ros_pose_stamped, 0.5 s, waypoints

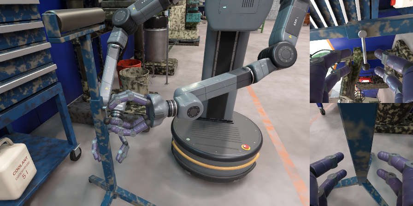R 584 -481 424, 82 11 -56, 14 -99 0, 73, tips 22 -47 176, 22 45 176, -22 45 176, -22 -45 176. L 642 -396 688, 46 -89 4, 14 2 -99, 49, tips 22 37 175, 22 -30 176, -22 -35 175, -22 41 176. Camera 1117 -143 1005, -86 -21 -47, -23 97 -1
right_pose: {position: {x: 0.5836, y: -0.4813, z: 0.4245}, orientation: {x: -0.882, y: -0.059, z: -0.466, w: 0.033}}
right_gripper: {position: 0.0728}
right_thumb: {thumb_x: 0.0221, thumb_y: -0.0469, thumb_z: 0.1756}
right_index: {index_x: 0.0221, index_y: 0.0451, index_z: 0.1760}
right_middle: {middle_x: -0.0221, middle_y: 0.0453, middle_z: 0.1760}
right_ring: {ring_x: -0.0221, ring_y: -0.0451, ring_z: 0.1761}
left_pose: {position: {x: 0.6422, y: -0.3964, z: 0.6882}, orientation: {x: -0.119, y: 0.681, z: -0.688, w: 0.219}}
left_gripper: {position: 0.0488}
left_thumb: {thumb_x: 0.0224, thumb_y: 0.0375, thumb_z: 0.1753}
left_index: {index_x: 0.0221, index_y: -0.0305, index_z: 0.1757}
left_middle: {middle_x: -0.0221, middle_y: -0.0352, middle_z: 0.1753}
left_ring: {ring_x: -0.0221, ring_y: 0.0413, ring_z: 0.1757}

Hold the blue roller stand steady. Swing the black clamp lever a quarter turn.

right_pose: {position: {x: 0.5008, y: -0.4921, z: 0.4532}, orientation: {x: -0.881, y: -0.060, z: -0.467, w: 0.034}}
right_gripper: {position: 0.1148}
right_thumb: {thumb_x: 0.0221, thumb_y: -0.0669, thumb_z: 0.1757}
right_index: {index_x: 0.0221, index_y: 0.0672, index_z: 0.1759}
right_middle: {middle_x: -0.0221, middle_y: 0.0674, middle_z: 0.1759}
right_ring: {ring_x: -0.0221, ring_y: -0.0671, ring_z: 0.1760}
left_pose: {position: {x: 0.6010, y: -0.3163, z: 0.6820}, orientation: {x: -0.120, y: 0.681, z: -0.688, w: 0.219}}
left_gripper: {position: 0.1146}
left_thumb: {thumb_x: 0.0224, thumb_y: 0.0674, thumb_z: 0.1759}
left_index: {index_x: 0.0221, index_y: -0.0670, index_z: 0.1759}
left_middle: {middle_x: -0.0221, middle_y: -0.0674, middle_z: 0.1763}
left_ring: {ring_x: -0.0221, ring_y: 0.0678, ring_z: 0.1762}
